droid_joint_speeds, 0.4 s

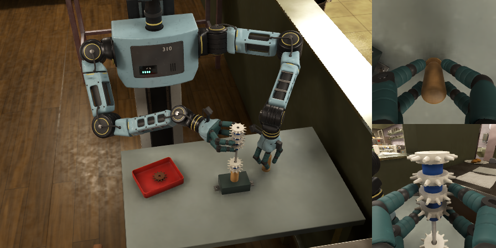R joints 37 2 -63 99 -17 -36 139, 506 211 221, 71 70 -3, 70 -71 -1, 40, tips 19 -29 130, 19 27 130, -19 17 130, -19 -18 130. L joints 102 70 -120 104 -91 71 157, 446 353 44, 0 0 -100, -56 83 0, 20, tips 19 17 131, 19 -19 131, -19 -19 131, -19 20 131. Torso joints 625. Base. Camera 1501 -85 1200, -75 10 -66, 16 99 -3

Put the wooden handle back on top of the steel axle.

[-0.17, -0.01, 0.02, -0.12, -0.20, 0.18, 0.06, 0.78, 0.000, 0.000, 0.000, 0.000, 0.000, 0.000, 0.000, 0.000, 0.000, 0.000, 0.000, 0.000, 0.00, 0.00, 0.00, 0.00, 0.00, 0.00, 0.00, 0.95, 0.000, -0.015, 0.000, 0.000, 0.014, 0.000, 0.000, 0.011, 0.000, 0.000, -0.005, 0.000, 0.000, 0.000, 0.000, 0.000]
